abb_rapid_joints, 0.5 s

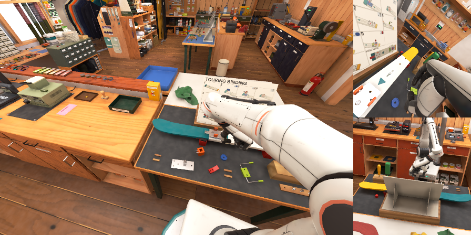R joints -27 -2 123 -66 89 92, 468 48 144, -1 -5 -100, 25 -97 4, 8, tips 25 46 155, 25 88 157, 9 62 106, -14 57 93, -30 55 84. Torso joints 472. Base. Camera 17 186 700, 66 25 -70, 36 -93 0
MoveAbsJ [-27.3,-1.9,122.6,-65.9,89.2,92.2], vmax, fine, tool0;
g_MoveTo 7.8;
Set_thumb [24.5,45.7,154.9];
Set_index [25.3,88.0,156.7];
Set_middle [8.9,61.6,105.6];
Set_ring [-13.7,57.1,93.3];
Set_little [-30.3,55.3,84.2];
Set_torso [472.0];
Set_base [0.0,0.0,0.0];

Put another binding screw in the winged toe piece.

MoveAbsJ [-14.2,-16.5,136.9,-67.5,81.7,86.0], vmax, fine, tool0;
g_MoveTo 7.9;
Set_thumb [24.6,45.6,154.8];
Set_index [25.3,88.2,156.7];
Set_middle [8.7,61.7,105.1];
Set_little [-30.0,55.4,84.4];
Set_base [0.1,0.0,0.0];
